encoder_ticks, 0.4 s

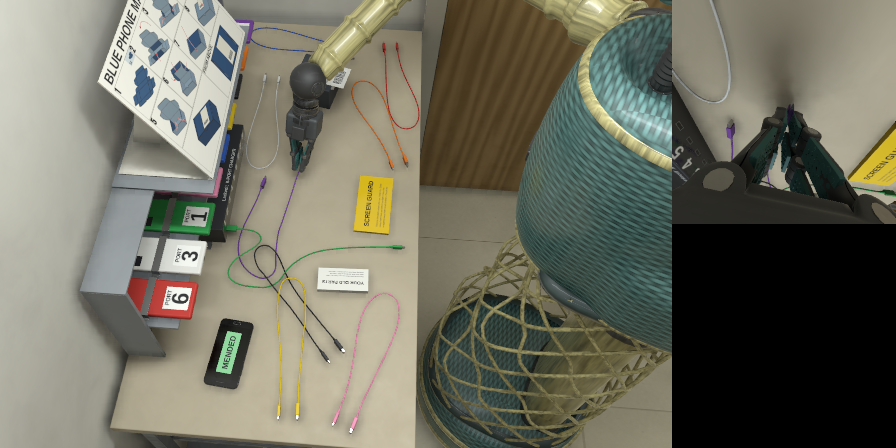R joints 85 31 69 96 94 52 -37, 723 11 49, -4 31 -95, -99 -15 -1, 6. Torso joints 813. Base. Camera 181 882 1396, 24 -47 -85, -89 -45 0
3014,2396,2837,3143,3116,2637,1632,6,813,0,0,2048

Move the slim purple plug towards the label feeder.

3027,2483,2814,3226,3050,2608,1774,0,813,0,0,2048
